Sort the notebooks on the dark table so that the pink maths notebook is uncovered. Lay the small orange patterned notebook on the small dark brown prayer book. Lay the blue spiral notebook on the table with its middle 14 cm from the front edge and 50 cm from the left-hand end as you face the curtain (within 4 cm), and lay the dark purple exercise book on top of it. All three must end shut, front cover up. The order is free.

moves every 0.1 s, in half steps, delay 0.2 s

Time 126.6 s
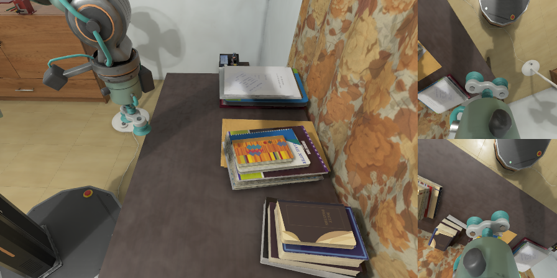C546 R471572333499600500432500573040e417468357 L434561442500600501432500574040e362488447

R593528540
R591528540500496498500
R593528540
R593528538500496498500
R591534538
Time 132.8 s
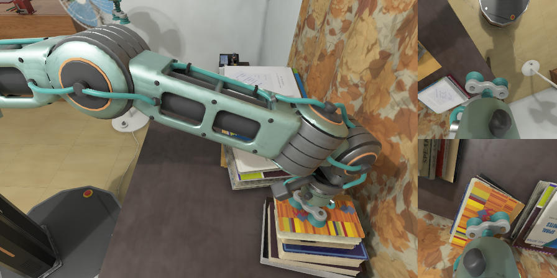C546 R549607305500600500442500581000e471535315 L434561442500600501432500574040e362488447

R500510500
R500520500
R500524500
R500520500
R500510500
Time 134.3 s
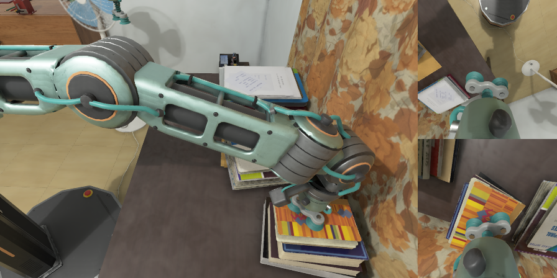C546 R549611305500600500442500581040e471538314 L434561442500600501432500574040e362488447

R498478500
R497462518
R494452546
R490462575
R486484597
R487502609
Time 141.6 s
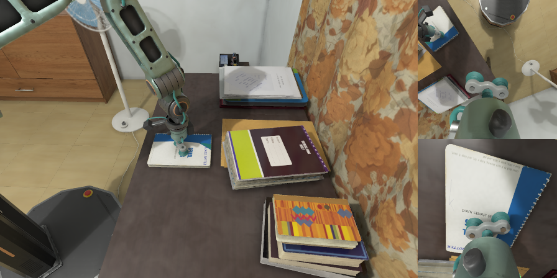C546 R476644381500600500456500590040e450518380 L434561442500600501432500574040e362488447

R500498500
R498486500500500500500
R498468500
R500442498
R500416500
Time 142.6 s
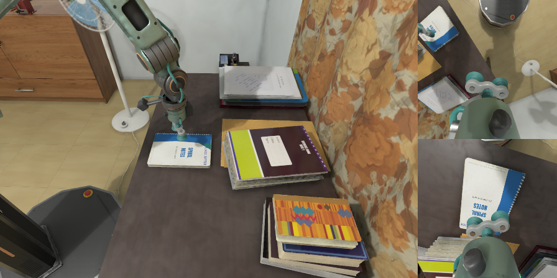C546 R478619381500600500456500590040e441496374 L434561442500600501432500574040e362488447

R594468474
R603488472
R605498472
R607500471
R605500471
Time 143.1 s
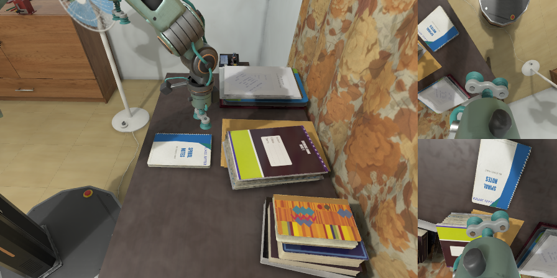C546 R501609375500600500456500590040e450499364 L434561442500600501432500574040e362488447

R603500472
R602500474
R598500474
R588502477
R568500482
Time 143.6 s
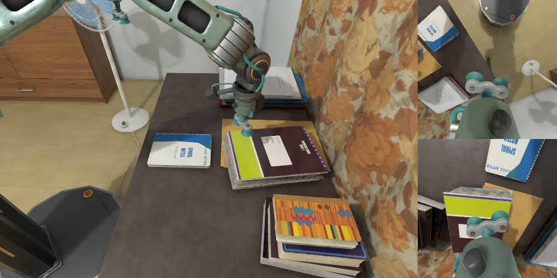C546 R529608367499600500457500590040e463515353 L434561442500600501432500574040e362488447

R545500488
R522500496
hold
hold
R500498502
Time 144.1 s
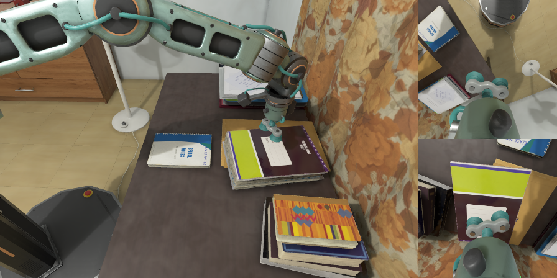C546 R542609363500600500457500590040e468527348 L434561442500600501432500574040e362488447

R500502500
R500516500
R502532500
R502550500
R502564498
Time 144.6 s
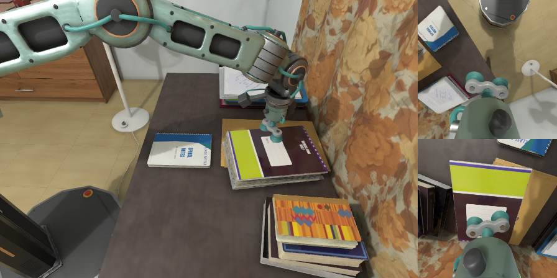C546 R542611363500600500457500590040e469529348 L434561442500600501432500574040e362488447

R502564498500498500500
R502554498
R500538500
R498526500
R498512502
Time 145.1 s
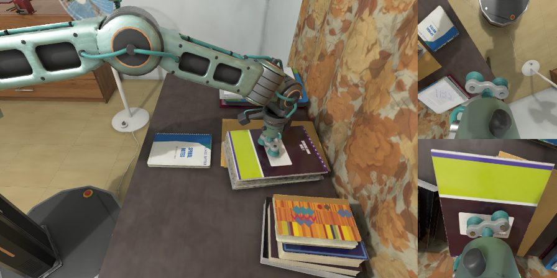C546 R543625363500600500456500590040e470542347 L434561442500600501432500574040e362488447

hold
R500502500
R500502500500500500460
hold
R500502500
hold
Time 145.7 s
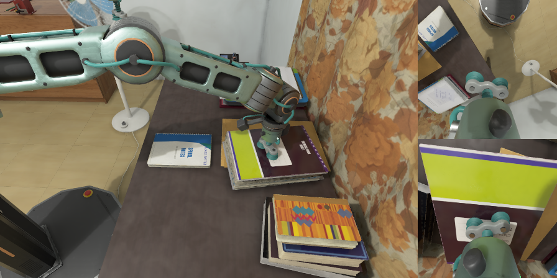C546 R543628363500600500456500590040e470543347 L434561442500600501432500574040e362488447

hold
hold
R500502500
hold
hold
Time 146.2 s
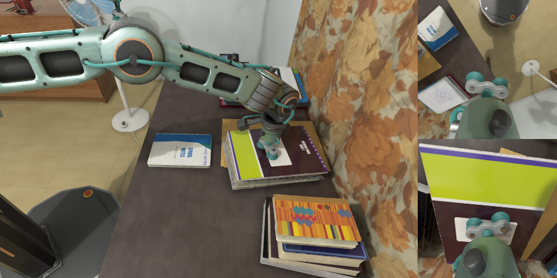C546 R543628363500600500456500590000e470543347 L434561442500600501432500574040e362488447

R500492500
R500480500
R496464502
R486452505
R465450509500502500500
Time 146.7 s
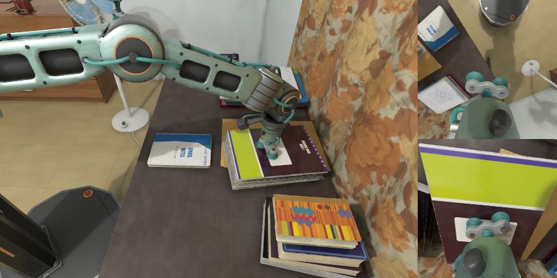C546 R543626363500600500456500590000e470539348 L434562442500600501432500574040e362488447

R443456515
R422470520500504500500
R406484522500506500500
R398494524498506502500
R396498526498506502500
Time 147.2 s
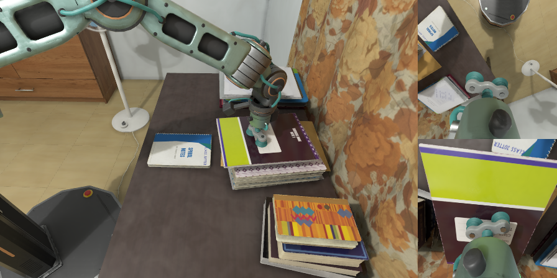C546 R529616367501600501458500591000e463515356 L434561442500600501432500574040e362488447

R396498526500506502500e452444544
R396498526500506500500e452450542
R396498526500504500500
R395500528500504502500
R395504528500506502500
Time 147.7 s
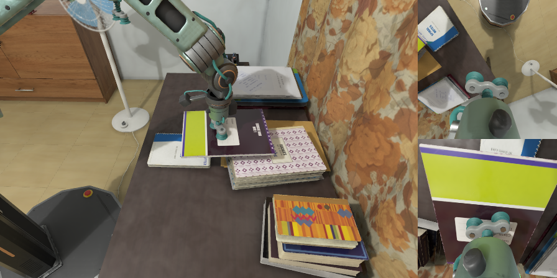C546 R504616373501600500463500593000e453503365 L434561442500600501432500574040e362488447

R398512526500506502500
R412534523500506500500
R428560518
R455578510500504502500
R479584506500504502500
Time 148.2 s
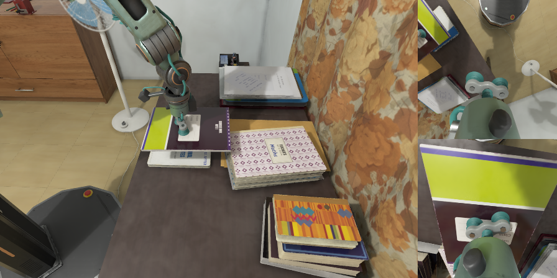C546 R478619379501600500467500595000e442496373 L434561442500600501432500574040e362488447

R494568502
R498546500
R498520500
hold
R500498500
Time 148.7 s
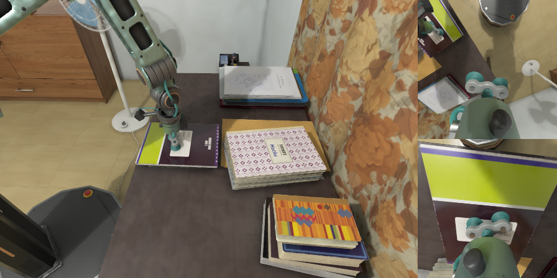C546 R472638381499600500470500595000e448510379 L434561442500600501432500574040e362488447

hold
hold
hold
R500510500
R500520500
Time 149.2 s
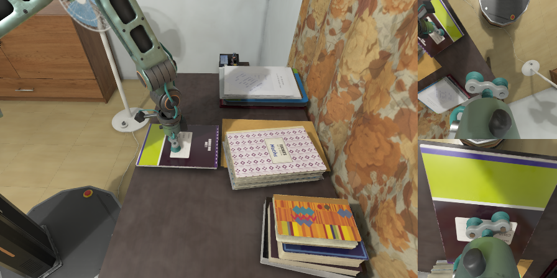C546 R472638381500600500470500595000e448510379 L434561442500600501432500574040e362488447

R500522500
R500518500500500498500
hold
R498508500
hold
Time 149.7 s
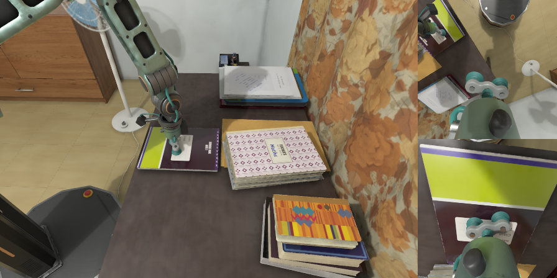C546 R472642381500600500470501595000e449514380 L434561442500600501432500574040e362488447

hold
R498508498500500500530
hold
hold
hold
R500504500
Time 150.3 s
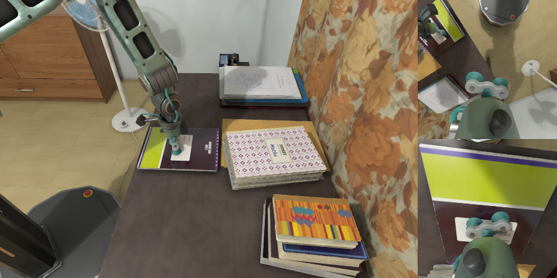C546 R472642381500600499470501595040e449514380 L434561442500600501432500574040e362488447

hold
R500494500
R500478500
R500452500
R498424500
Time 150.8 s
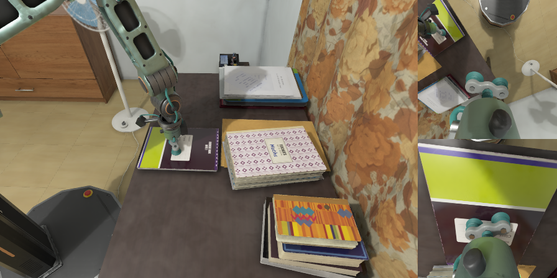C546 R472642381500600500470500595040e448513380 L434561442500600501432500574040e362488447

R496402498e459418483
R492394495e452412478
R481398488e448414474
R465412481e446422471
R460436477e454440478
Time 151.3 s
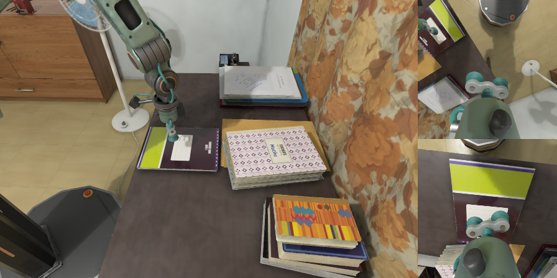C546 R471619380501600500470500595040e438492374 L434561442500600501432500574040e362488447

R462466477e469464487
R471490482e484484495
R487500491500500502500e494496498
hold
hold
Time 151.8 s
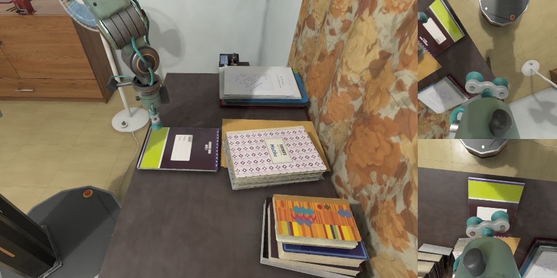C546 R462608375501600500470500595040e430483371 L434561442500600501432500574040e362488447

hold
hold
hold
hold
hold
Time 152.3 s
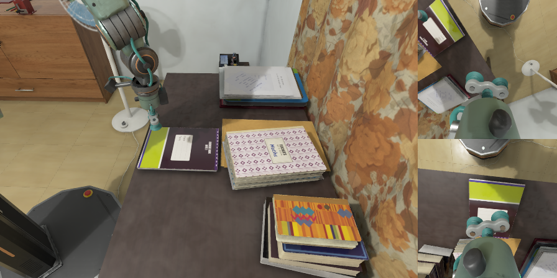C546 R462608375500600500470500595040e430483371 L434561442500600501432500574040e362488447

hold
hold
hold
hold
hold
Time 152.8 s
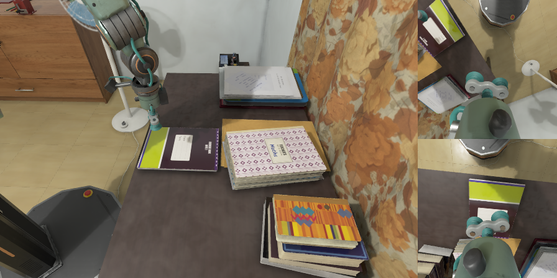C546 R462608375500600500470500595040e430483371 L434561442500600501432500574040e362488447

hold
hold
hold
hold
hold
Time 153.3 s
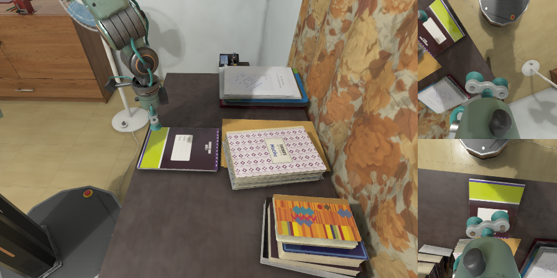C546 R462608375500600500470500595040e430483371 L434561442500600501432500574040e362488447

done
